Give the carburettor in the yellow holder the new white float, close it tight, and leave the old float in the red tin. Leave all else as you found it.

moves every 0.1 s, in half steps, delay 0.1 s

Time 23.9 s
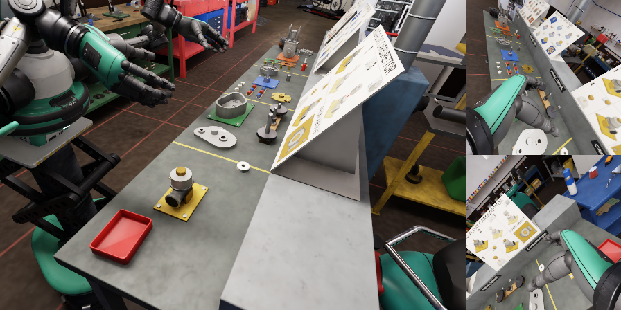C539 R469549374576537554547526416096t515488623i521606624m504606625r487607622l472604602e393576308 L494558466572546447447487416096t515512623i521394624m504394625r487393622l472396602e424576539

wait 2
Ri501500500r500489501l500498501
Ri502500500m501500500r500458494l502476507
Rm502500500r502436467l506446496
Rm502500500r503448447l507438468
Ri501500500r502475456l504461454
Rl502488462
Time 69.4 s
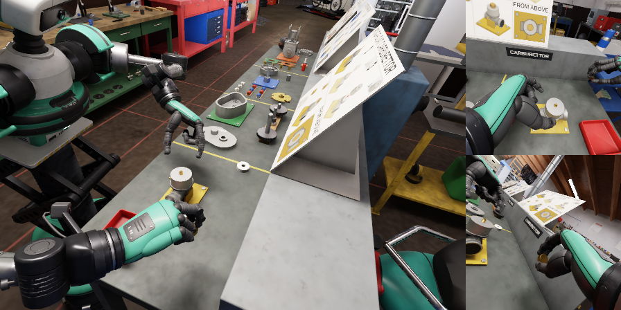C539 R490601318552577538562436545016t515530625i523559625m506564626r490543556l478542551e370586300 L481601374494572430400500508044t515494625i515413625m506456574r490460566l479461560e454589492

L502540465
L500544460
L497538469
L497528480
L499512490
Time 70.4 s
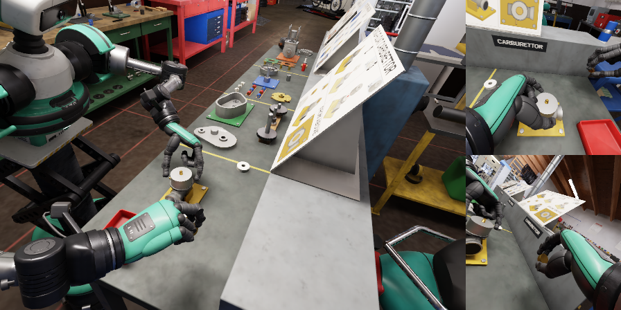C539 R490601318552577538562436545016t515531624i524559625m506564625r490543556l478542551e370586300 L481612365494572430400500508044t515494625i515413625m506456574r490460566l479461560e454595484

L499498501
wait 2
Rt499510497i499499500m500491497 Lt500501500
Rt499511497 Lt500496500i500505500
Lt500496500
Ri500498499m500491496 Lt500497500
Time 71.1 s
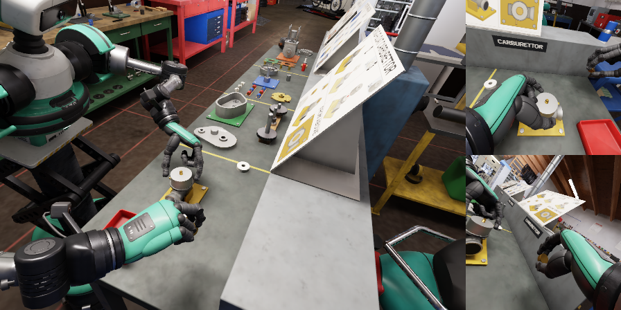C539 R490601318552577538562436545016t515531624i523559625m506565625r490543556l478542551e370586300 L481611366494572430400500508042t515493625i515415625m506456574r490460566l479461560e454595485

Lt500497500i500505500
Lt500497500i500505500
Li500505500
Lt500497500i500505500
Lt500501500i500501500
Lt500496499i501505499m500500499r500500499
Lt500490499i501511498m500500497r500500497l500500498
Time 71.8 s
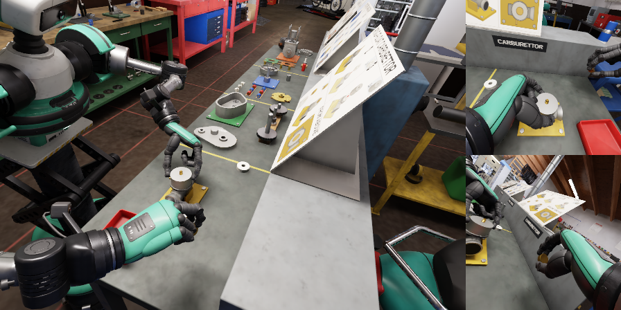C539 R490601318552577538562436545016t515531624i524558625m506564625r490543556l478542551e370586300 L481611366494572430400500508035t515489625i515422626m506456574r490460566l479461560e454595485

Lt501485499i502515498l501500497
Lm500500497r500500497
L497486500t501485498i502516497m500500497r500500497l501499497
L499468501i501516497m500500497r500500497e504478499
L501444501m500500497r500500497l500500498e507466499
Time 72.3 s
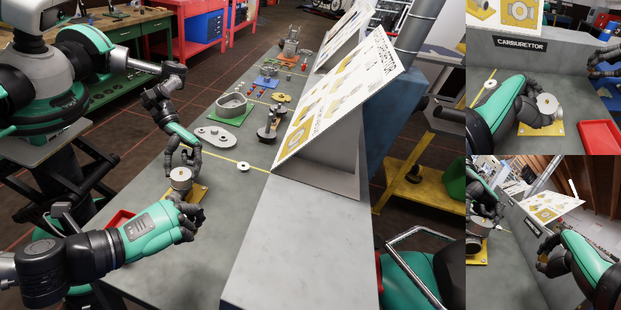C539 R490601318552577538562436545016t515531624i524558625m506564625r490543556l478542551e370586300 L481610366494572430400500508032t515487624i516424625m506456570r490460562l479461556e454593484

L506428506m500500497r500500497l500500498e506462497
L524438527e503472514
L552462555500498500500m500500497r500499497l500499498e497484542
L573490577500496500500e493498561
Rt500512496i499500500m500491496 L580504581e487502564
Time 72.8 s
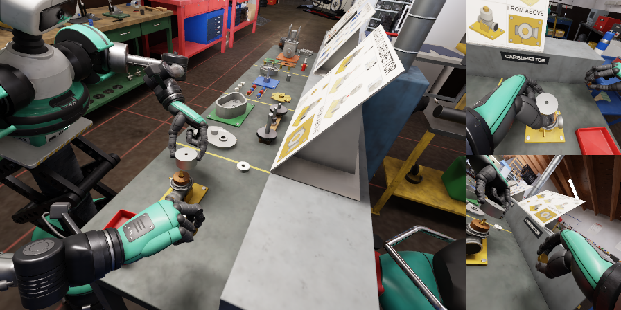C539 R490601318552577538562436545016t515531624i524558625m506564625r490543556l478542551e370586300 L488597373495572430400500507032t515487624i515424625m506456565r490460558l479460553e454587492

L576526577500498500500m500499498r500499499l500499499
L568548568500496500500
L546576550
L525596528500496500500r499499499l500499499
L507602510e489538511
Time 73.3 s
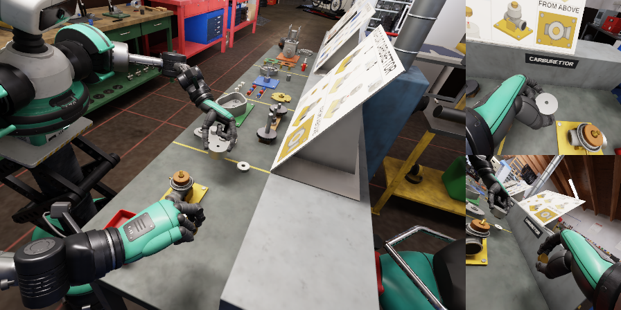C539 R490601318552577538562436545016t515531624i523559625m506565625r490543556l478542551e370585300 L504609390497571430400500504033t515487624i515424625m506455563r490459557l478459552e450594503

L500592500
L500568500
L499546501
L499526501
L499510499500498500500
